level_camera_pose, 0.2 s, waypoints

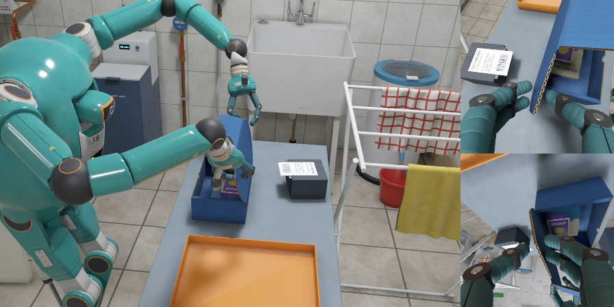R 30 705 1080, 28 79 54, -93 9 35, 19, tips 0 -18 145, 12 17 146, -12 18 146. L 66 711 1393, 16 80 -58, -99 10 -13, 18, tips 0 20 145, 12 -15 147, -12 -17 147. Base. Camera 902, 1 51 86, 100 -2 0
R507676520528579554407509535019t500500500i500500500m500500500 L516678598516580442401510487018t500500500i500500500m500500500 B500500500

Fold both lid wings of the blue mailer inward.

R507678521528579554407509535011t500504500i500495500m500496500 L516680597516580442401510487009t500495500i500506500m500505500
